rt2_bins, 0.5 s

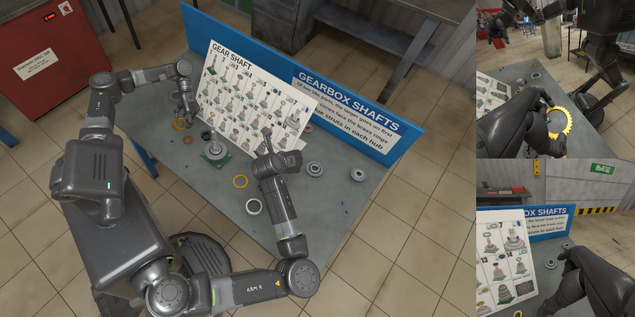R 549 -22 1055, 21 45 -87, 90 -43 0, 69, tips 15 -10 124, 15 104 124, 6 44 74, -10 40 66, -21 39 59. L 340 395 968, -51 -4 -86, -8 100 0, 37, tips 16 -11 115, 15 -83 115, 6 -45 63, -10 -43 56, -22 -42 51. Base. Camera 124 -353 1924, 28 42 -86, 82 -57 -1

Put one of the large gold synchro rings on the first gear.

0 128 128 128 128 128 128 72 128 128 128 128 128 128 128 128 128 128 128 128 128 128 128 173 59 177 128 129 204 196 128 128 128 128 128 128 128 128 128 128 128 128 128 128 128 128 128 128
